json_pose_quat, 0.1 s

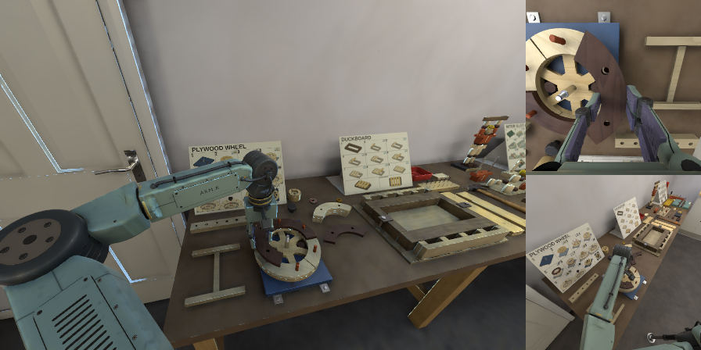R 617 -94 96, 0 -1 -100, 1 100 -1, 40. Base. Camera 245 -19 534, 85 -19 -49, -21 -98 0
{"arm": {"position": [0.617, -0.094, 0.096], "rotation": [0.000, -0.003, -1.000, 0.004], "gripper": 0.040}, "base": [0.000, 0.000, 0.000]}

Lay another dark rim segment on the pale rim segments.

{"arm": {"position": [0.618, -0.094, 0.092], "rotation": [0.003, -0.003, -1.000, -0.001], "gripper": 0.030}}
